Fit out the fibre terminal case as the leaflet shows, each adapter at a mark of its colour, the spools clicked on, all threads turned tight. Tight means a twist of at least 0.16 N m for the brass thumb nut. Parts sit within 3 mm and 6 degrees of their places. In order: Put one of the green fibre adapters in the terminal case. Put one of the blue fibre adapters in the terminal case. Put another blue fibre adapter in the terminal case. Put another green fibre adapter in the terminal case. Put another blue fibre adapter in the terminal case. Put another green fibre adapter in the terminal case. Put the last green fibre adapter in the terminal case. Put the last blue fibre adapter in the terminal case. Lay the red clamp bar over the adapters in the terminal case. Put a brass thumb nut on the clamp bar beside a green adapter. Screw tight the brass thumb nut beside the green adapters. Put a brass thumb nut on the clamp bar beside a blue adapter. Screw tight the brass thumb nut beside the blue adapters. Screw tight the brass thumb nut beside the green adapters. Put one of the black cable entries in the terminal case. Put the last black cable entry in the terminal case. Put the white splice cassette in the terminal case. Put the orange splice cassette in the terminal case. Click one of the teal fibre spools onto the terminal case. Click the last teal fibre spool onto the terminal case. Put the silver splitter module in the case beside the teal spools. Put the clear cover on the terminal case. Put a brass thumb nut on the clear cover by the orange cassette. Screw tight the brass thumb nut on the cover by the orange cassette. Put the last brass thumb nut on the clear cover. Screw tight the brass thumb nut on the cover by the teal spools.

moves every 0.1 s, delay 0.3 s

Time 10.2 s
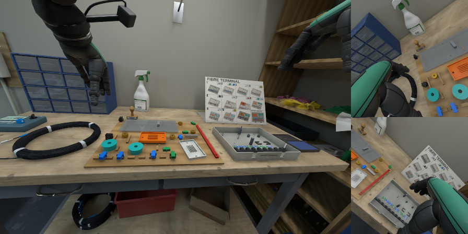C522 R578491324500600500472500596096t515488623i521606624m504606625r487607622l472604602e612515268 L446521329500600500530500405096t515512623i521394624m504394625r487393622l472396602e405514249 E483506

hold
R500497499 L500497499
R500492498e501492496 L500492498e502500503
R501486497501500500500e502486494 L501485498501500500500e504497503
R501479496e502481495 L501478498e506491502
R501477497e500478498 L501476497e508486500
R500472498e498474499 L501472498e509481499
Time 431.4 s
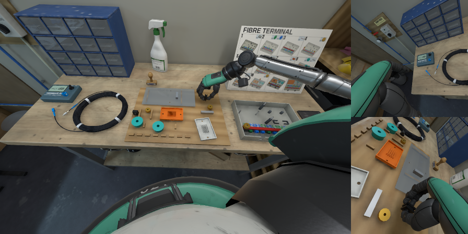C555 R537602353500600500401500516014t516532624i524560624m506563625r490540561l479539555e613542287 L382515278500600500548500412096t515512623i521394624m504394625r487393622l472396602e375524198 E482552

R502492498t499507498i500498499m500496498r500501498l500501498
R505478494500498500500t499506498r500501499
R515472485501495500500t499505499i500499500r500501499l500501499
R527477472501492500500i499498500r500502499
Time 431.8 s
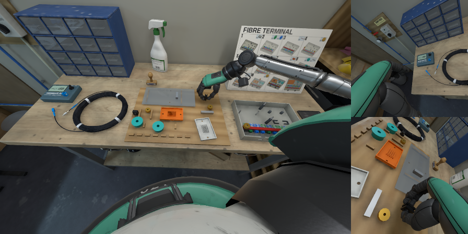C555 R537602352500600500401500516015t516532624i523560625m507563625r490541558l478540553e613542287 L382515278500600500548500412096t515512623i521394624m504394625r487393622l472396602e375524198 E482552

R537486462501489500500t500509498i499497500m499494498
R541494457502486500500i499497499
R539499460502484500500i500496499m500493498e509465465
R533500466502482500500t500507498i500497499m500495498
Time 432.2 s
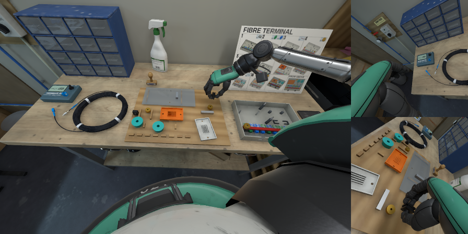C555 R543593347500600501400500510016t515531624i524560625m507563625r490542557l478541551e617534280 L382515278500600500548500412096t515512623i521394624m504394625r487393622l472396602e375524198 E482552

R527500472502480500500
R524501476502479500500t500505499i500499500m500496499
R521501479502479501500r499500501l501500501
R519501481502480501500t500505499r500499502l501499502
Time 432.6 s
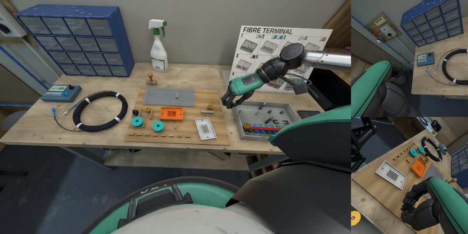C555 R560591330499600506401500484015t515531624i524560625m506563625r490543556l478542551e622519266 L382515278500600500548500412096t515512623i521394624m504394625r487393622l472396602e375524198 E482552

R517500482502480501500t500504499m500497499r500499503
R516500484502480501500t499503499i499500500l500499502
R515500485502480501500t499502500r500499503l500499502
R515501486502480501500m500498499l500499502
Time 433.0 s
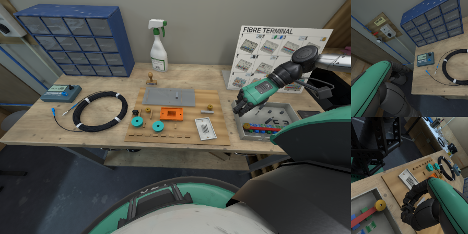C555 R569591321496600509410500456016t515531624i524560625m507563626r490542558l479541553e622515261 L382515278500600500548500412096t515512623i521394624m504394625r487393622l472396602e375524198 E482552

R514501486502480502500t500502500r500499503l501499502
R513500487501480502500i501500500l501500502
R513499488501480502500t500502499r500500502
R513500489502480502500r500500502l500500502
